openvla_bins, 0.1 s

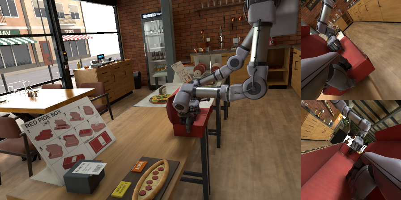R 281 124 1391, -9 98 -15, -44 -18 -88, 0, tips 21 44 80, 21 49 125, 5 43 74, -11 40 66, -27 37 60. L 209 163 1177, 5 95 30, -37 29 -88, 20, tips 15 -38 124, 23 -73 125, 5 -73 125, -11 -41 65, -27 -38 59. Base. Camera 1339, -11 -96 -27

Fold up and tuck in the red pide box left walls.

128 128 128 128 128 128 0 128 128 128 128 127 128 128 128 128 128 128 128 128 128 128 128 128 128 128 128 128 0 129 122 123 127 131 127 128 132 127 128 128 128 128 128 128 128 128 128
